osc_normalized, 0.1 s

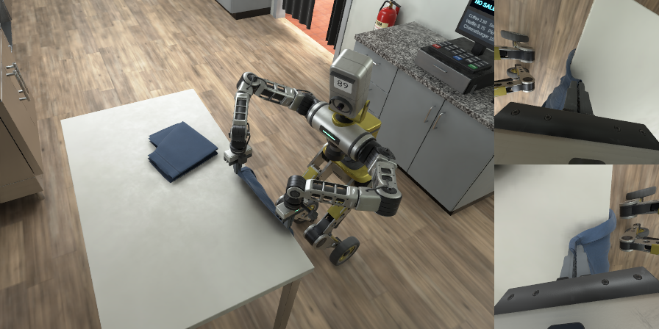R 482 -144 850, 2 0 -100, -100 0 -2, 3. L 483 201 869, 1 0 -100, 100 0 1, 2. Base. Camera 1057 705 1937, -41 -56 -72, -82 57 3

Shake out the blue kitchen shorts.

[0.064, 0.000, 0.000, -0.002, -0.020, 0.001, 1.00, 0.061, 0.001, 0.002, -0.004, -0.014, 0.001, 1.00, 0.000, 0.000, 0.000]
